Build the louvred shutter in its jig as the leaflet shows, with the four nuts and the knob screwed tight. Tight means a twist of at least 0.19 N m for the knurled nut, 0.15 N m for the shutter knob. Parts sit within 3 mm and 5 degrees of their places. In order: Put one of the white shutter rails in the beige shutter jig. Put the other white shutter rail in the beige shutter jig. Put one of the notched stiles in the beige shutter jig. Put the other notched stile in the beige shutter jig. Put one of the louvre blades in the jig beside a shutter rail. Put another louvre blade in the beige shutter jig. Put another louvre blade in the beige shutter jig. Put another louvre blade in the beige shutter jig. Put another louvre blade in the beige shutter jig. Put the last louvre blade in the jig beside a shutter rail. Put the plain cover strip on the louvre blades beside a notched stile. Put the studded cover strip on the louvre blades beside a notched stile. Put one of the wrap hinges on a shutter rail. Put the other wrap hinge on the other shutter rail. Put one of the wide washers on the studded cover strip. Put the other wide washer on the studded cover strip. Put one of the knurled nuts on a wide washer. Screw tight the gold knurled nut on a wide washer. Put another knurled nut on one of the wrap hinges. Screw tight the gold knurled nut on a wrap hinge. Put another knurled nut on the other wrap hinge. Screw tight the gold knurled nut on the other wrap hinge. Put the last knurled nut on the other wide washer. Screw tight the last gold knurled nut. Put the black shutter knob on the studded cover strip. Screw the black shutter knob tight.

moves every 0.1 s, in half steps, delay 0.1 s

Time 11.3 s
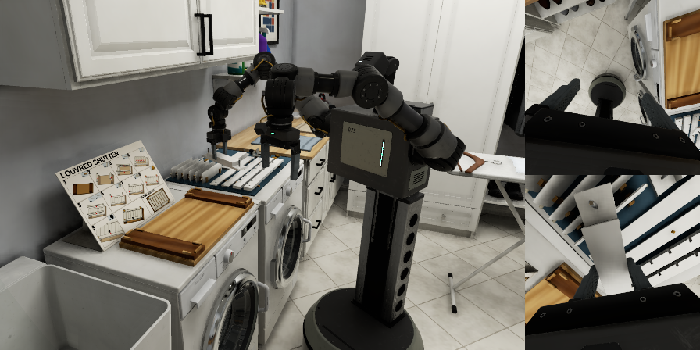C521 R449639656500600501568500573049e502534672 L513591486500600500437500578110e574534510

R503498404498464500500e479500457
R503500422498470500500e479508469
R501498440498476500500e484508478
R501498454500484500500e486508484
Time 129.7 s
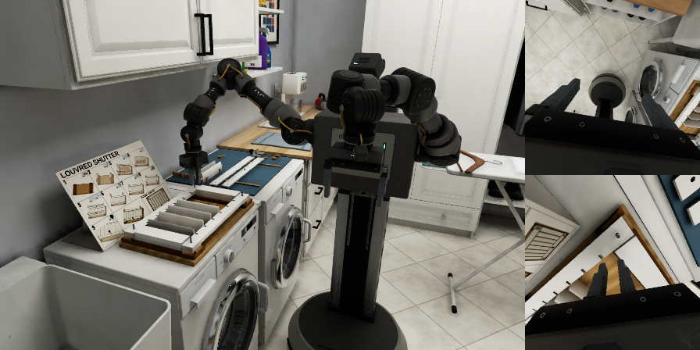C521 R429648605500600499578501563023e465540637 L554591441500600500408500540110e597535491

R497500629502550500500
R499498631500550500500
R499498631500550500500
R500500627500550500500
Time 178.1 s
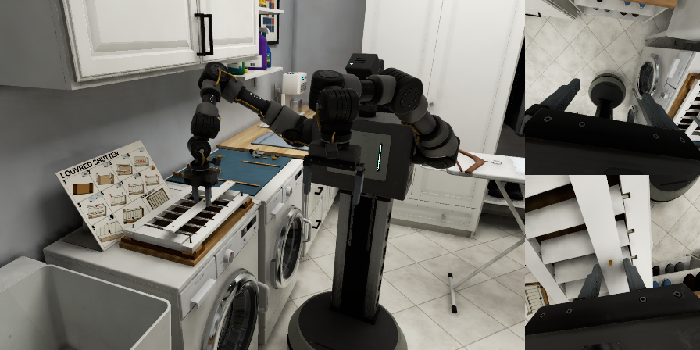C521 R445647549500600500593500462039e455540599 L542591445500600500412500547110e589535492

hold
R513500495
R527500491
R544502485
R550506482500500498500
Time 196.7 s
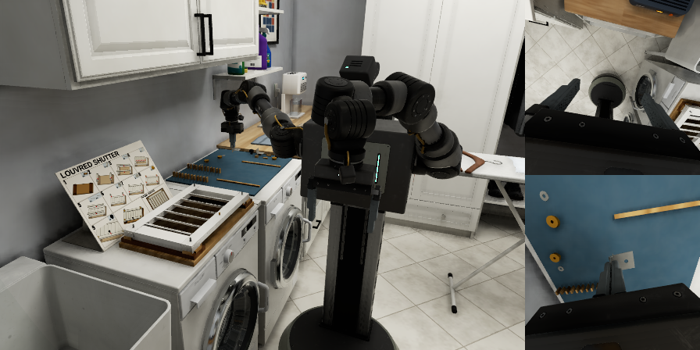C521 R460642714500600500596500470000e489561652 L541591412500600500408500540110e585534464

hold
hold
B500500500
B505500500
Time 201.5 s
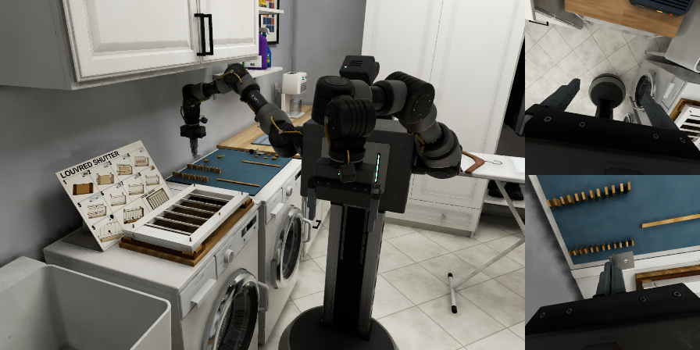C521 R417634660500600500595500468000e475544636 L542591413500600500408500540110e585534464

R466500375
R468500374498502500500
R468500372
R468500374
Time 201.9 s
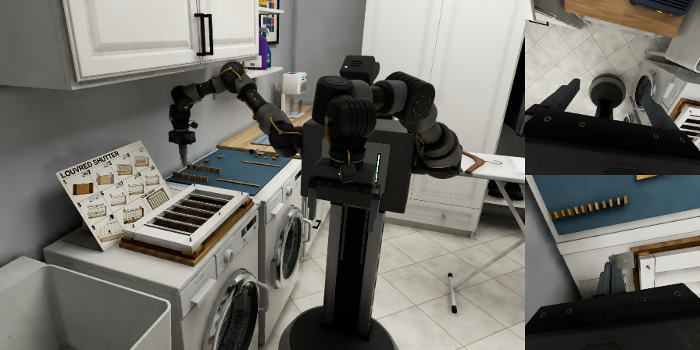C521 R410634634500600500594500467000e471542632 L542591413500600500408500540110e585534464

R468500374
R470500374498502500500
R470500372
R470500374
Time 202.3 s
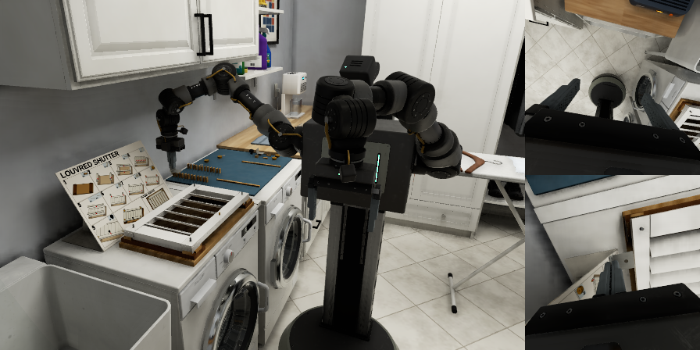C521 R404634608500600500594500466000e462543625 L542591413500600500408500540110e585534464

R470500374
R470500374500502500500
R470500372e446512425
R470500374498502500500e449510418
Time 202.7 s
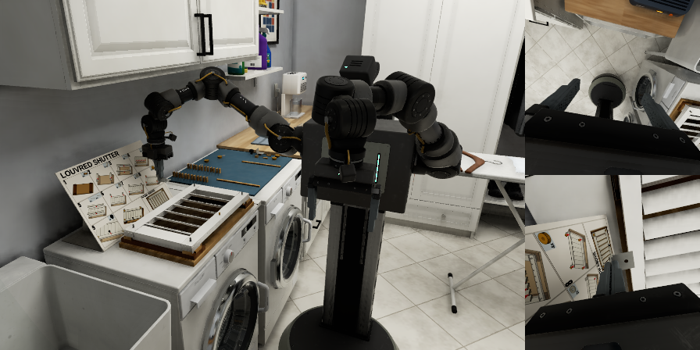C521 R397634582500600500594500465000e451546613 L542591413500600500408500540110e585534464

R470498376
R468498374498502502500
R468498374
R470500374
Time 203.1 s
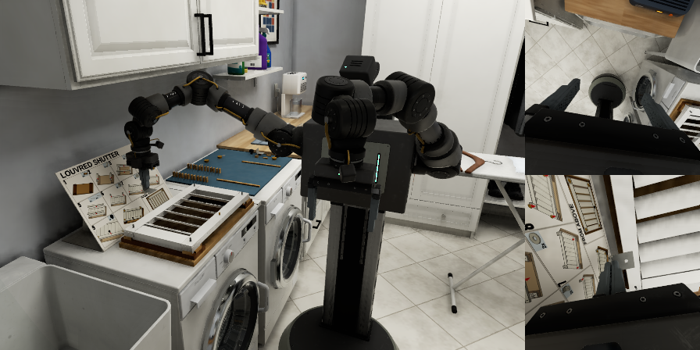C521 R391634557500600500593500464000e441548595 L542591413500600500408500540110e585534464

R468500376
R471508382500502500500
R474520390
R480536413
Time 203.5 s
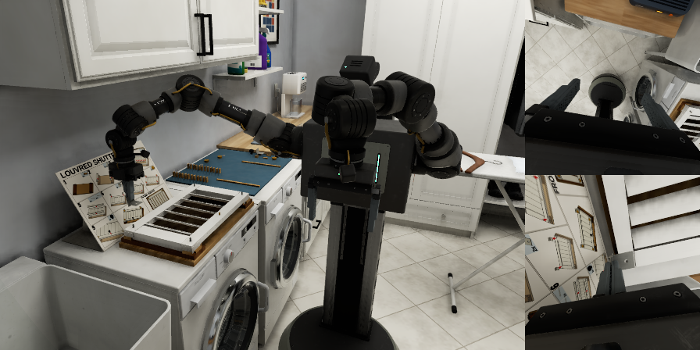C521 R385635532501600501593500463000e436549570 L542591413500600500408500540110e585534464

R485544440
R490544469
R493538487
R498520498498500502500
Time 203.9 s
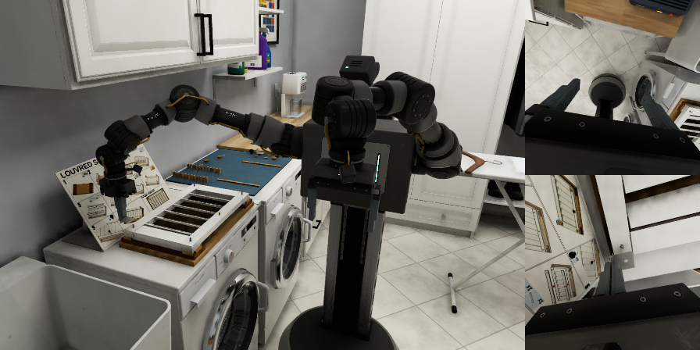C521 R382644521501600501593500463000e434555555 L541591413500600500408500540110e585534464

R500506498
hold
hold
hold
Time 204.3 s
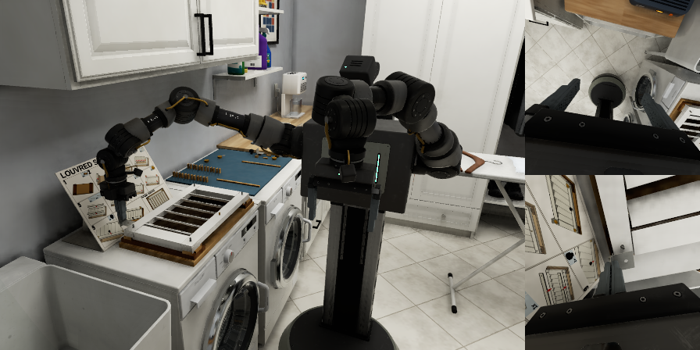C521 R382646521500600500593500463000e433557555 L542591413500600500408500540110e585534464

R507504513
R511508523
R511512525
R506514517
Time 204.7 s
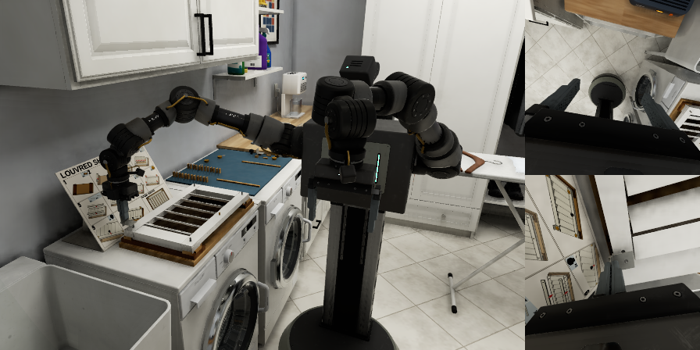C521 R383647524500600500593500463000e433557559 L542591413500600500408500540110e585535464

R503514508
R502510500
R502506498
R502504500
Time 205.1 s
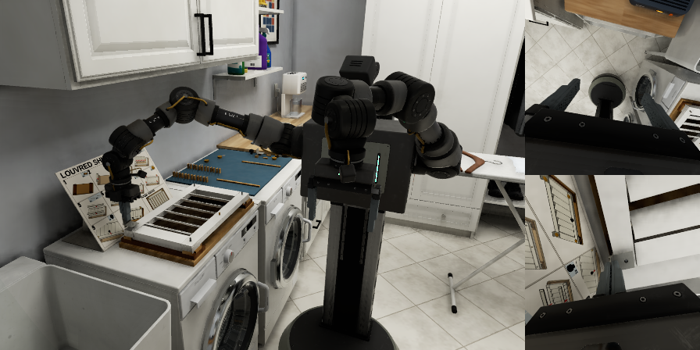C521 R383650525500600500593500463000e432558561 L542591413500600500408500540110e585534464

R500504502
R496502502
hold
R500502500
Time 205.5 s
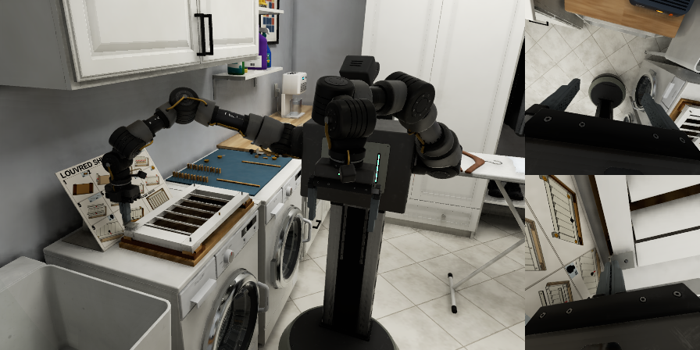C521 R383650525500600500593500463000e432558561 L542591413500600500408500540110e585534464

R500504500
R500508500
R500510500
R500510500
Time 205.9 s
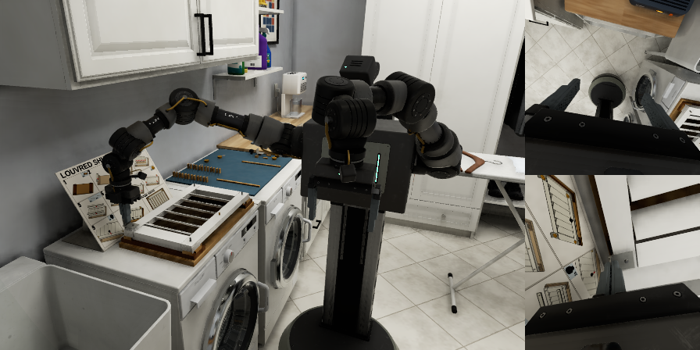C521 R383652525500600500593500463000e432559561 L542591413500600500408500540110e585534464

hold
hold
R500500500
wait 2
R500500500500500500514
R500500500500500500513
hold
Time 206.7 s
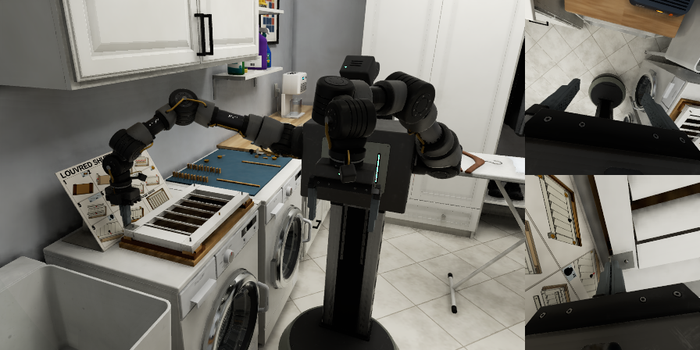C521 R383653525500600500593500463000e432559561 L542591413500600500408500540110e585534464

hold
hold
hold
R500488500
R500470500
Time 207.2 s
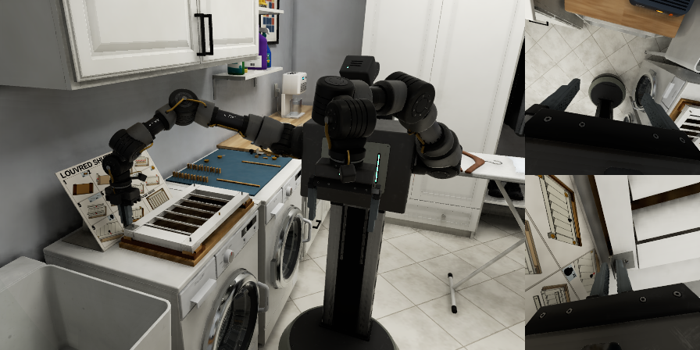C521 R383653525500600500593500463013e432559561 L542591413500600500408500540110e585534464

R511460495
R529464489
R548476481
R561486477
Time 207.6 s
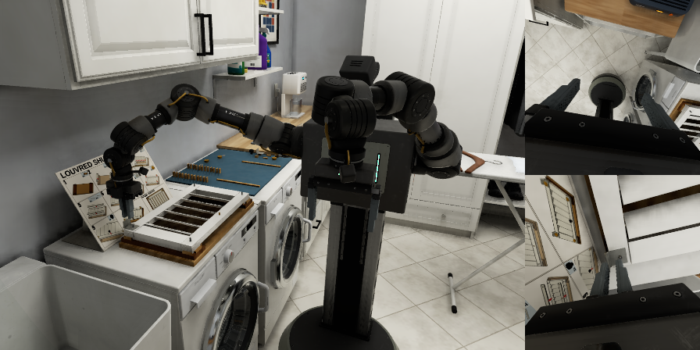C521 R387646524500600500593500463013e433555562 L542591413500600500408500540110e585534464

R551494480
R527498489
hold
hold
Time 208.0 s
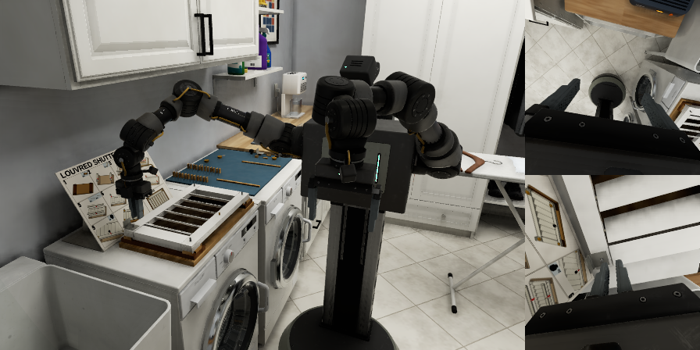C521 R395645521500600500593500463013e434553565 L542591413500600500408500540110e585534464

hold
B499500500
B492500497
B479500491
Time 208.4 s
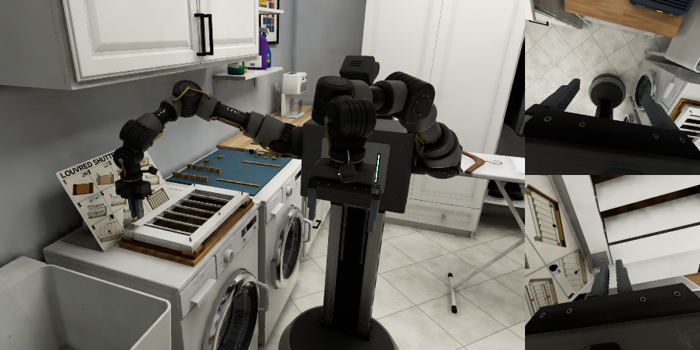C521 R395645521500600500593500463013e434553565 L542591413500600500408500540110e585534464

B464501484
B451501479
R504494515 Le516484502 B443501477
L503494508 B439501476
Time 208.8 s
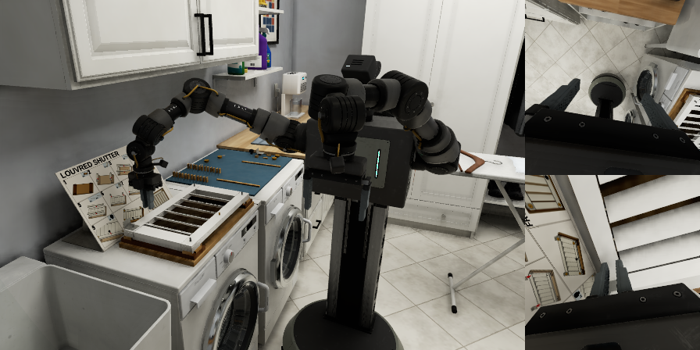C521 R400645545500600500591500458013e440553583 L541591430500600500410500544110e586535476

B441501475
B447501477
B457501482
R498502496 L499502494e486514498 B470501487
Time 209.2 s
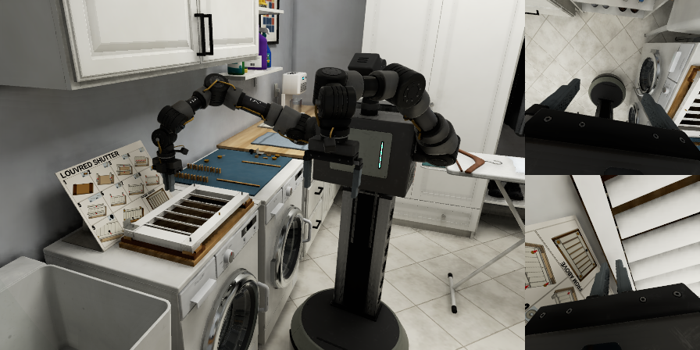C521 R410645579500600500588500452013e452553616 L543590455500600500413500550110e593533498

L501502494e486514498 B486500495
hold
hold
R499502494
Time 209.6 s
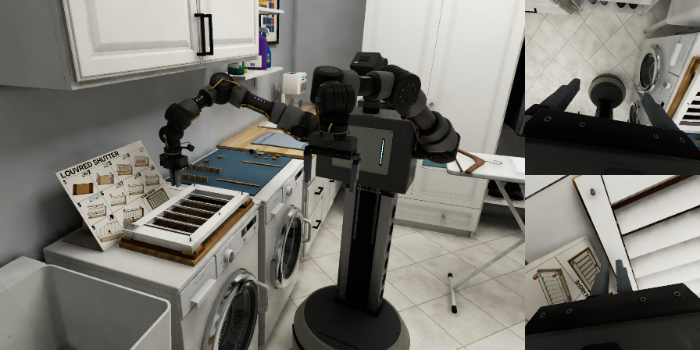C521 R412645587500600500587500451013e457553626 L544591461500600500414500551110e593534505

hold
hold
hold
hold
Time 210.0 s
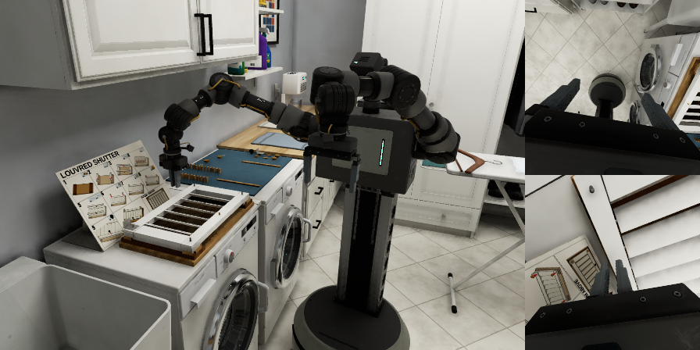C521 R412645587500600500587500451013e457553625 L544590461500600500414500551110e593534505

hold
hold
hold
R507498523
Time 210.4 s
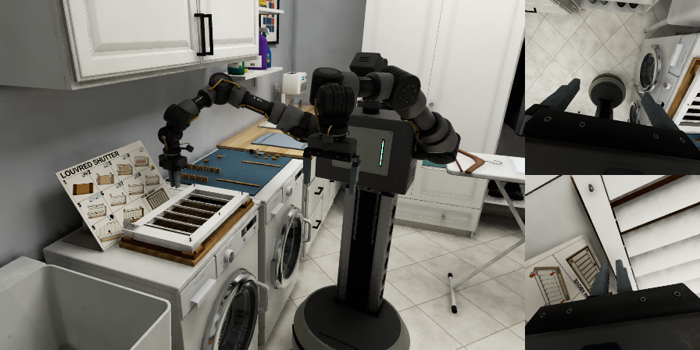C521 R412645586500600500587500451013e457553626 L543591460500600500414500551110e593534505

R513500546
R520500569500498500500
R524498585
R531498602500498500500e525510601
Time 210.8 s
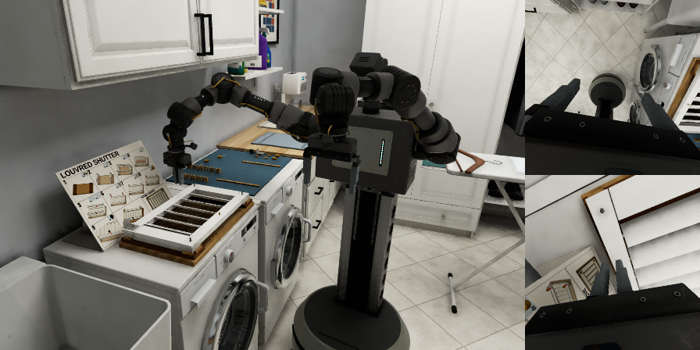C521 R415645597500600500587500451013e458553634 L543591460500600500414500551110e593534505

R533500615500498500500e536500603
R536500621e547492600
R536500623502498500500e552486589
R536500625502498500500e557476579
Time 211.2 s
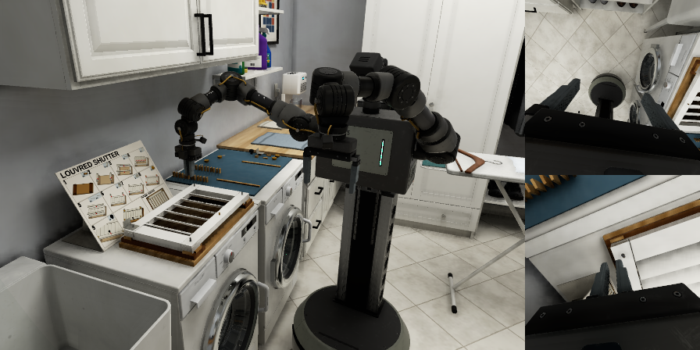C521 R422645620500600499588500452013e465554656 L543591461500600500414500551110e593534505

R537498629502498500500
R537498629502498500500
R537498629
R537498631500498498500
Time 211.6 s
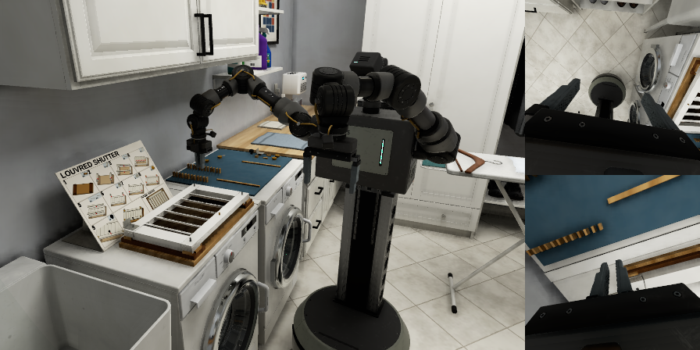C521 R429645646499600500589500454013e478549671 L543591460500600500414500551110e593534505

R536498629500498498500
R536500629502498500500
R537500629502498500500
R538498627500496500500
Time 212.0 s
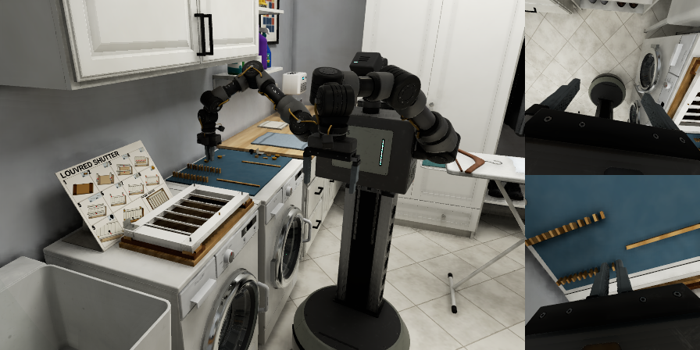C521 R437645672500600500589500455013e490545680 L543591460500600500414500551110e593534505

R537498629
R536500627502498500500
R538500627502498500500
R540500625
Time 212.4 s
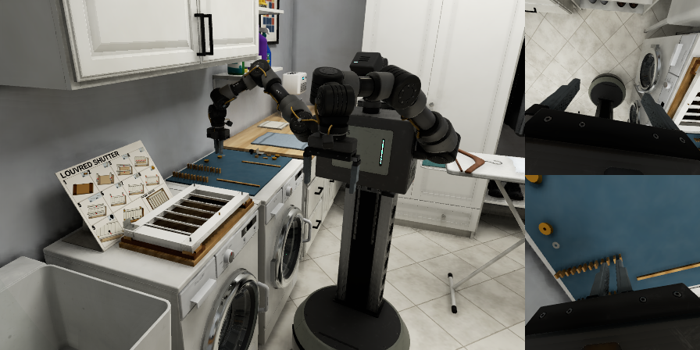C521 R444645698500600499590500457013e499544686 L543591461500600500414500551110e593534505

R544498628502498500500
R548498624
R555498619500498500500
R563500616500498500500
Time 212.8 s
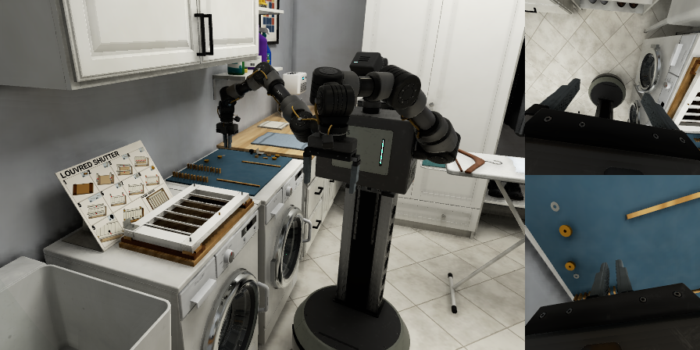C521 R454645724500600499591500458013e504547691 L543591460500600500414500551110e593534505

R572500611502498500500
R581500604502498500500
R590500597502498500500
R593502587
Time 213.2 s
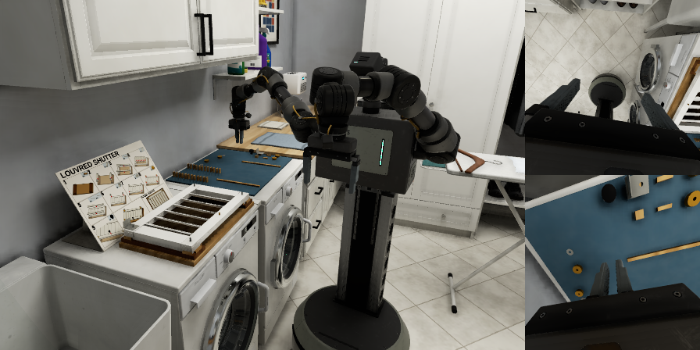C521 R469645746500600499592500460013e509552696 L543591461500600500414500551110e593534505

R592508579
R579516563500498500500
R565524550
R542528533
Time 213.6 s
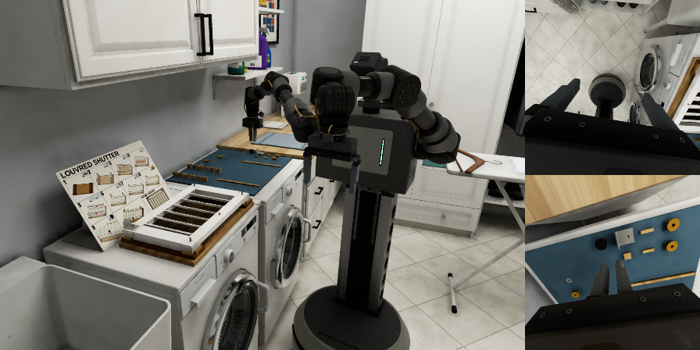C521 R487648761499600499592500461013e516557701 L543591460500600500414500551110e593534505

R526530519
R511522507
hold
hold
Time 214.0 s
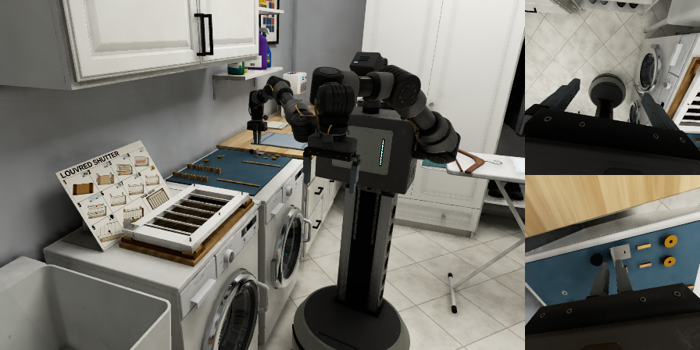C521 R492653765500600499592500461013e518563704 L543591461500600500414500551110e593534505

hold
hold
R500516500
R502534500
R500544500502498500500
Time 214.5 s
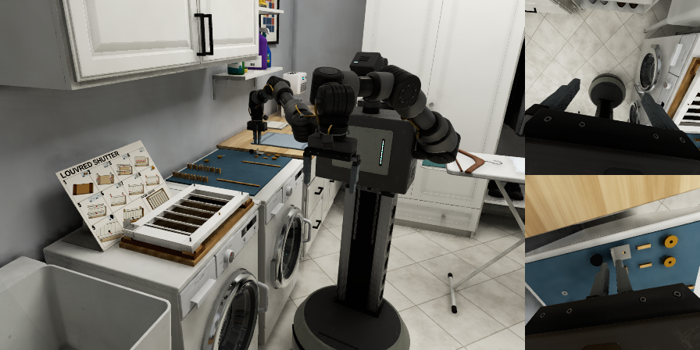C521 R492654765500600499592500461013e518563704 L543591460500600500414500551110e593534505

R500542500
R500532498
R502522498
R502512498
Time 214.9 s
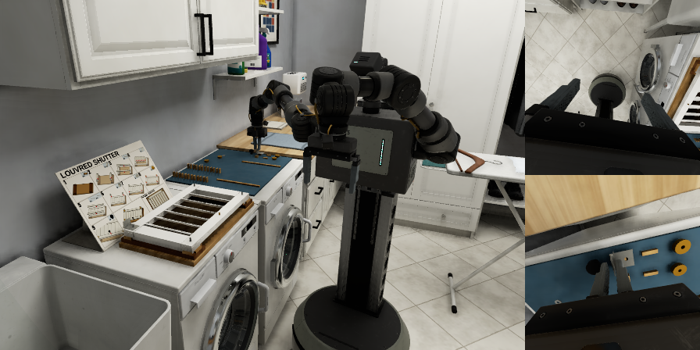C521 R491662764500600500592500462013e518568705 L543591461500600500414500551110e593534505

hold
hold
R502498500500500500487
hold
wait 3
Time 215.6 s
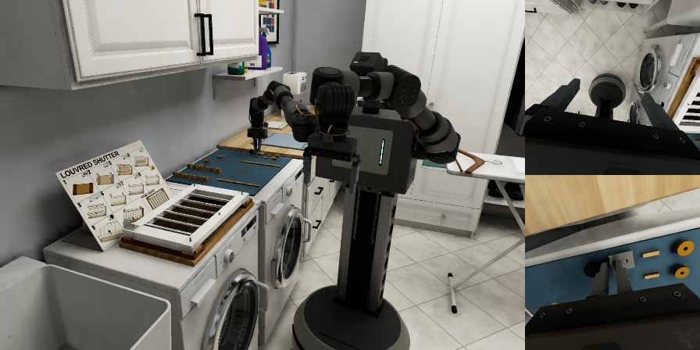C521 R492664764500600500592500462013e518569705 L543591460500600500414500551110e593534505

hold
R500500500
hold
hold
hold
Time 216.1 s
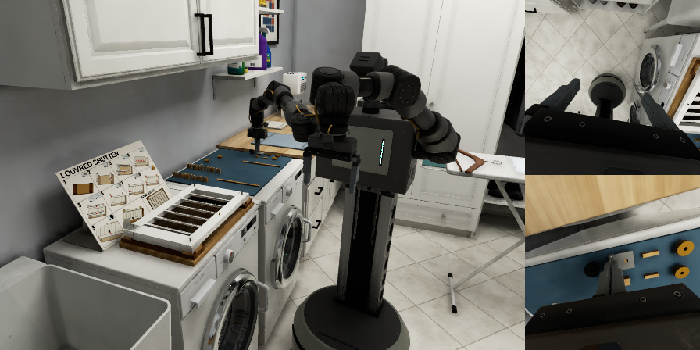C521 R492664764500600500592500462000e518569705 L543591460500600500414500551110e593534505

R500476500
R500450500
R500424498
R491414491
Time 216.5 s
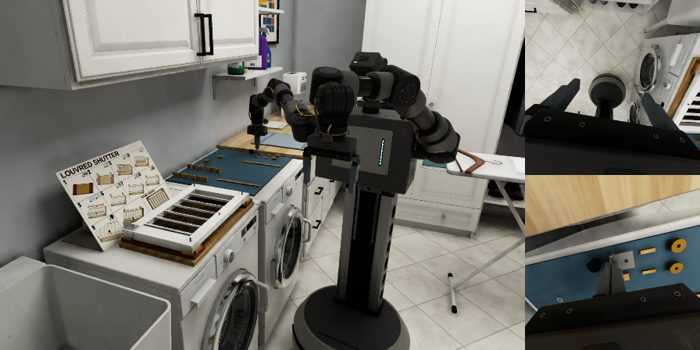C521 R492657764500600500592500462000e519566705 L543591461500600500414500551110e593534505

R461416471
R427432449
R404458427
R397480416
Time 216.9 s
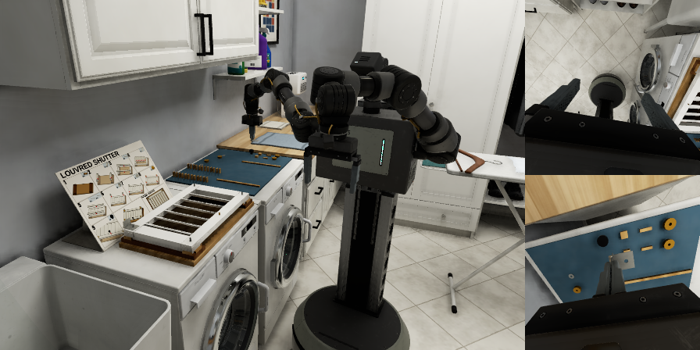C521 R482642757500600501592501462000e516554700 L544591460500600500414500551110e593534505

R400492404
R411498399498500500500
R420498392
R429500385
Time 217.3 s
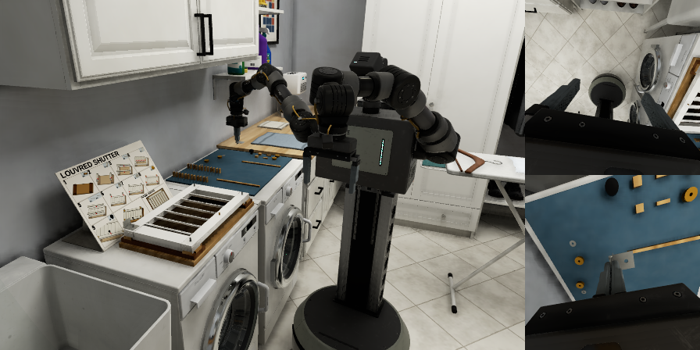C521 R462640738500600500592500462000e508548693 L543591460500600500414500551110e593534505

R438500378
R446500375
R454498372
R459498368
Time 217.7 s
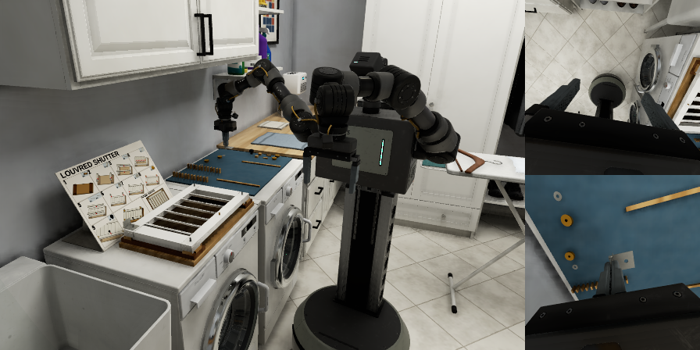C521 R449640713500600501592500462000e504543689 L543591460500600500414500551110e593534505

R461500369
R461500369
R461500369
R461500369
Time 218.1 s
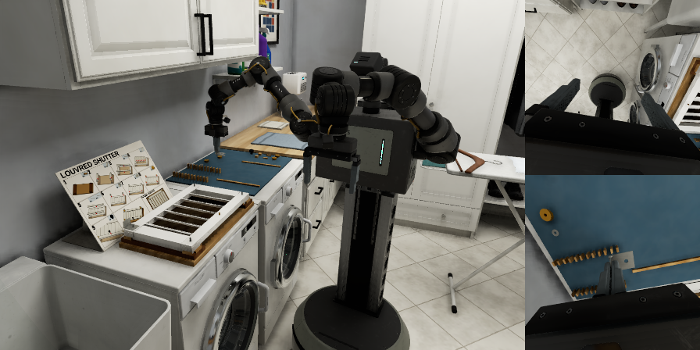C521 R441640686500600501592500462000e499541684 L543591460500600500414500551110e593534505

R463500369
R463500367498498500500
R463500367
R463500369
